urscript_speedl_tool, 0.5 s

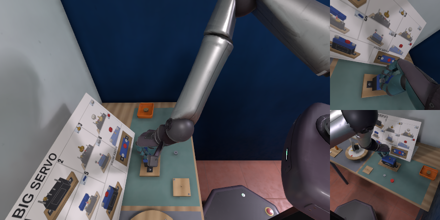R -77 525 303, -1 100 -1, -89 0 46, 9, tips 14 33 124, 24 56 126, 7 57 125, -10 43 56, -22 42 51. Base. Camera 616, -2 69 73, 100 3 0

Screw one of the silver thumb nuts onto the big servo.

speedl(in_tool([0.000, 0.000, 0.000, 0.00, -0.01, 2.14]), a=5)
rq_move(255)
set_thumb([0.000, 0.000, 0.000])
set_index([0.000, 0.000, 0.000])
set_middle([0.000, 0.000, 0.000])
set_ring([0.000, 0.000, 0.000])
set_little([0.000, 0.000, 0.000])
set_base([0.000, 0.000, 0.000])
